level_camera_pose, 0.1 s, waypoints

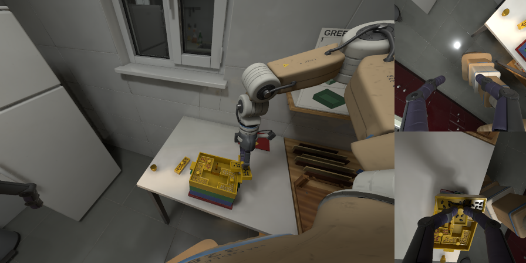R 177 448 308, 8 99 -14, -10 -13 -99, 8, tips 0 -12 145, 0 13 146. L -379 313 94, 0 100 0, 90 0 43, 59, tips 0 38 146, 0 -38 146. Base. Head -26 43. Camera 1479, 0 68 73, 100 0 0
R544612327508599486490487401008t500500500i500500500 L405578273500600500590500543059t500500500i500500500 B500500500 E500500

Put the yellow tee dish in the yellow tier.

R526611324495599490561495421000t500513493i500479490 L405578273500600500590500544059 E502502
